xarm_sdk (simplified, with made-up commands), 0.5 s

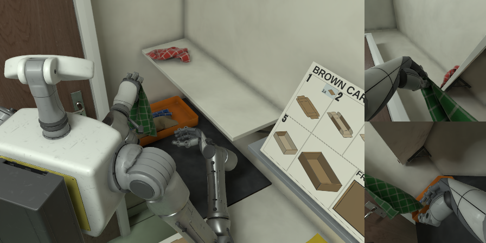R 522 -137 151, -14 97 -21, 99 14 0, 33, tips 14 26 134, 25 75 136, 6 76 136, -11 76 132. L 518 15 370, 90 24 -36, -40 12 -91, 0, tips 19 -54 133, 25 -69 135, 7 -68 135, -11 -64 132. Base. Camera -462 -523 1108, 72 27 -64, 34 -94 -1
right.set_servo_cartesian([521.7, -137.0, 150.9, 179.6, -78.0, 98.5])
right.set_gripper_position(274)
right.move_thumb(14.5, 25.7, 134.3)
right.move_index(24.6, 75.0, 135.6)
right.move_middle(6.3, 75.7, 135.7)
right.move_ring(-11.3, 75.8, 131.5)
left.set_servo_cartesian([517.6, 15.1, 370.4, -111.8, 12.0, -79.8])
left.set_gripper_position(0)
left.move_thumb(19.2, -54.5, 133.5)
left.move_index(24.6, -68.7, 135.1)
left.move_middle(6.8, -67.9, 134.7)
left.move_ring(-11.4, -64.4, 131.7)
base.move(0.0, 0.0, 0.0)

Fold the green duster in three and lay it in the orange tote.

right.set_servo_cartesian([521.8, -137.1, 150.8, 179.6, -78.0, 98.5])
right.set_gripper_position(276)
right.move_thumb(14.1, 25.5, 134.3)
right.move_index(24.6, 74.9, 135.6)
right.move_middle(6.3, 75.8, 135.7)
left.move_thumb(19.2, -57.3, 132.2)
left.move_index(24.2, -65.9, 134.4)
left.move_middle(6.8, -67.8, 134.7)
